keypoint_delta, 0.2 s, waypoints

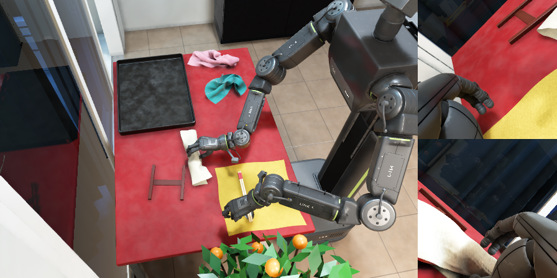R -48 1137 750, -63 78 -5, -77 -63 -7, 35, tips 13 18 104, 20 66 105, 5 65 105, -9 34 55, -18 33 49. L 104 1098 487, 0 100 0, 99 0 15, 45, tips 13 -11 104, 20 -68 105, 6 -68 105, -8 -34 55, -18 -33 50. Base. Camera 1161, 1 81 59, 100 -1 0

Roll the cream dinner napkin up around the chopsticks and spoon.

R500503500514511502487489499t500482500i500500500m500500500r500500499l501500501 L500500500495500499504500501t500500500i500500500m500500500r500500500l501500500 B500500500
